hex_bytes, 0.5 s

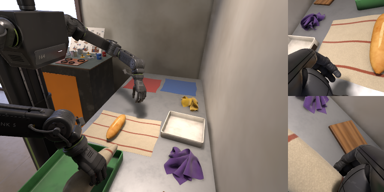R -145 461 329, -17 99 5, 95 17 -26, 55, tips 14 -10 103, 17 58 106, 3 56 106, -11 53 102, -23 50 92. L -39 471 832, -25 97 7, -48 -19 86, 32, tips 13 -17 104, 17 -61 105, 3 -62 106, -10 -63 102, -23 -64 92. Base. Camera 1383, 1 48 88, 100 -3 0

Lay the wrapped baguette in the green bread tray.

80080080080080080080180080080080080080080080080080080080080080080080080080080080080099C800800800800800800800800800800800800800800800800800800
